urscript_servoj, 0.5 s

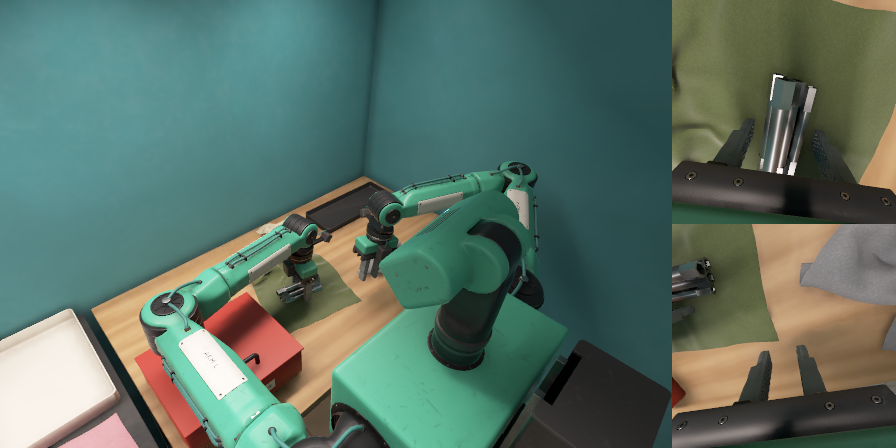R joints 104 66 -101 134 99 -78 80, 414 -243 81, 0 17 -99, -23 -96 -17, 29. L joints 87 3 -91 85 87 -88 -21, 545 -111 16, 0 0 -100, -98 22 0, 66. Torso joints 552. Base. Camera -63 374 841, 56 -56 -61, -69 -72 3
servoj([1.8234, 1.1560, -1.7691, 2.3325, 1.7276, -1.3660, 1.3878]) # right
rq_move(188) # right
servoj([1.5116, 0.0608, -1.5915, 1.4890, 1.5134, -1.5397, -0.3610]) # left
rq_move(102) # left
set_torso([0.552])
set_base([0.000, 0.000, 0.0000])

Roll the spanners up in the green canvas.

servoj([1.8312, 1.1552, -1.7754, 2.3322, 1.7305, -1.3644, 1.3873]) # right
servoj([1.5874, 0.0709, -1.5360, 1.5118, 1.5825, -1.6040, -0.2627]) # left
rq_move(116) # left
set_base([0.000, 0.000, -0.0001])
